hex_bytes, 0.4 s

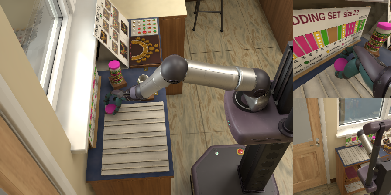R -264 1256 940, -50 82 -28, -57 -7 82, 58, tips 15 9 125, 23 82 126, 6 83 126, -10 40 66, -21 39 59. Base. Camera 1297, -5 78 62, 100 6 0

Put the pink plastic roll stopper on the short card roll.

7F87FB8048008008009AC8038037F480081F7F480081D7F58008017DA8078037E4800800800
